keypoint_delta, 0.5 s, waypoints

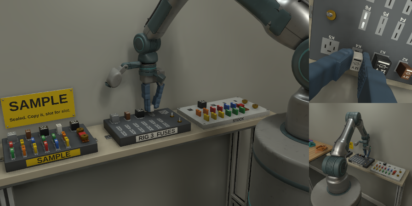R -28 444 1194, 1 100 0, -90 0 -43, 14. Base. Camera 489, -1 34 94, 100 2 0

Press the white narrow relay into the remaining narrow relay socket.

R501502502488500494513500506 B500500500
